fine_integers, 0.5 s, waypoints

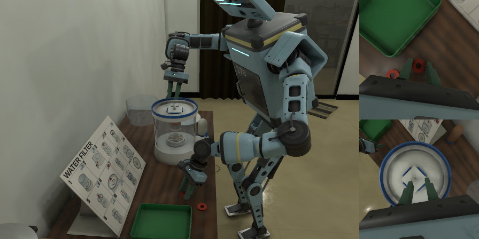R 480 -11 304, 27 24 -93, 67 -74 0, 30. L 529 354 40, 42 6 -90, 15 -99 0, 34. Base. Camera 720 1090 761, -21 -86 -46, -97 25 -3
47989,-1078,30385,-27720,-10623,-5154,3023,52907,35428,4040,-30246,-2309,-6823,3446,0,0,0

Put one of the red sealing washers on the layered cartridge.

49072,-12732,31385,-29304,-7332,-5302,3080,52354,29370,15040,-30797,565,-6644,3164,29,-70,-1
